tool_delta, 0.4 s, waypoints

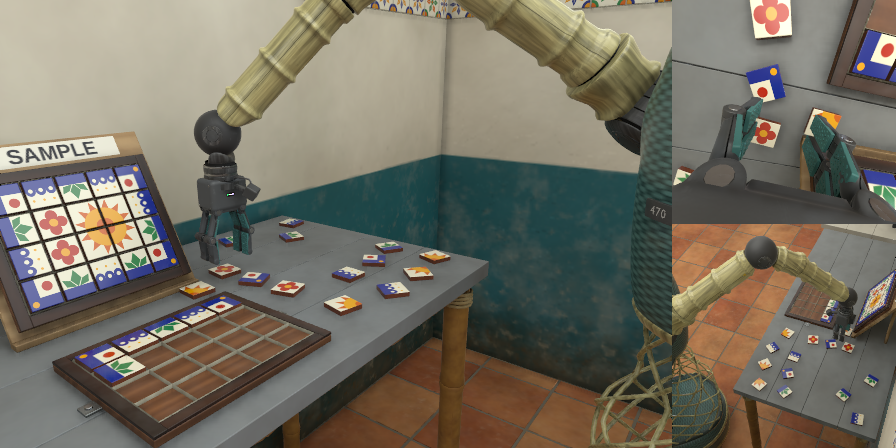R -223 338 982, 0 100 0, -70 0 -72, 64. Base. Camera 410, 0 28 96, 100 1 0

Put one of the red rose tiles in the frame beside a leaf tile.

R451477524501500500500 B500500500
